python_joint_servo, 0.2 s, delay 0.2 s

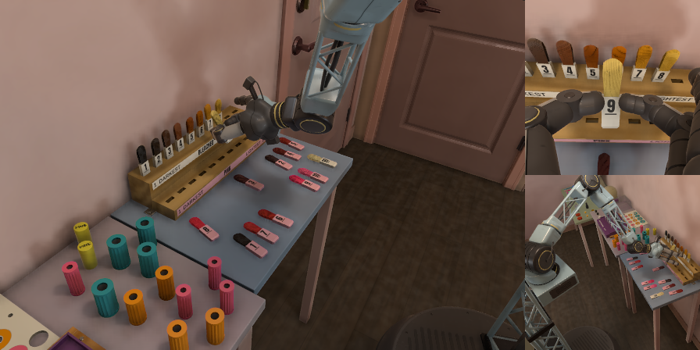R joints -24 71 -37 114 10 -50 127, 829 -162 941, 83 -33 -46, -36 -93 2, 15, tips 0 -21 158, 30 98 175, 0 17 160, -30 106 172. Torso joints 677. Camera 582 703 1464, 13 -79 -60, -98 -19 5
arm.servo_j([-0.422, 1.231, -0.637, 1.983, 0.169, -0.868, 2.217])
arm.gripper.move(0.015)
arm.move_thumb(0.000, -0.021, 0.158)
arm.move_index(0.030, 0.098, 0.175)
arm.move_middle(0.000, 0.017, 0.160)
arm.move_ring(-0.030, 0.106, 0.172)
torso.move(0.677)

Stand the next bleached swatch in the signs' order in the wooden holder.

arm.servo_j([-0.309, 1.411, -0.675, 1.882, 0.287, -1.162, 2.232])
arm.gripper.move(0.000)
arm.move_thumb(0.000, -0.017, 0.156)
arm.move_index(0.030, 0.097, 0.176)
arm.move_middle(0.000, 0.009, 0.156)
arm.move_ring(-0.030, 0.108, 0.169)
torso.move(0.679)
